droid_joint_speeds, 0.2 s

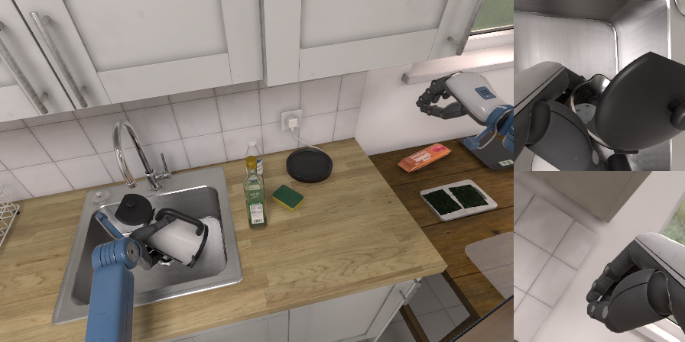R joints -46 64 32 130 -15 -34 86, 635 -557 307, 73 -10 -68, 66 -14 73, 0, tips 21 58 176, 30 74 178, 6 72 177, -18 74 173, -39 77 155. L joints 21 27 -20 83 40 -56 117, 858 265 -6, 54 -75 -38, -24 -57 79, 119, tips 15 -1 178, 30 -138 178, 6 -143 178, -17 -144 172, -40 -137 151. Torso joints 545. Camera 178 194 805, 66 -28 -70, -46 -89 -7

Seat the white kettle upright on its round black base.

[0.00, 0.00, 0.00, 0.00, 0.00, 0.00, 0.00, 1.00, 0.000, 0.000, 0.000, 0.000, 0.000, 0.000, 0.000, 0.000, 0.000, 0.000, 0.000, 0.000, 0.000, 0.000, 0.000, 0.00, 0.00, 0.01, -0.01, 0.02, 0.01, -0.01, 0.24, 0.000, 0.000, 0.000, 0.000, 0.000, 0.000, 0.000, 0.000, 0.000, 0.000, 0.000, 0.000, 0.000, 0.000, 0.000, 0.000]
